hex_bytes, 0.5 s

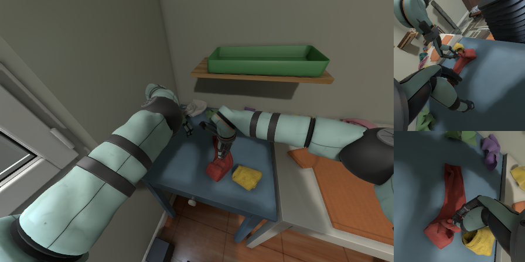R 62 453 321, -33 88 -34, 61 47 63, 0, tips 14 38 102, 18 46 105, 4 45 104. L -100 417 438, 0 100 -1, -91 0 43, 52, tips 13 -7 105, 18 -72 106, 3 -72 105. Base. Head 17 29. Camera 1260, -5 68 73, 100 8 0

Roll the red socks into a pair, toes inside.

80557F89B5708147FDFFF80080080080080080080080080080080080080080080058E800800800800800800800800800800800800800800
